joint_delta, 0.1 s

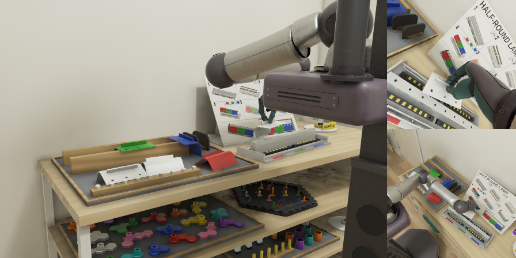R joints -18 109 -87 104 -34 -93 83, 507 -221 111, -1 -5 -100, 98 19 -2, 0, tips 15 39 124, 23 53 125, 6 54 125, -11 43 56, -22 42 51. Torso joints 770. Base. Camera -451 733 369, 82 -53 -22, -54 -84 1

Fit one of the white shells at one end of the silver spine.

R503500500498500499499501t501511496i499493497m499494497r500500500l500500500 B500477500
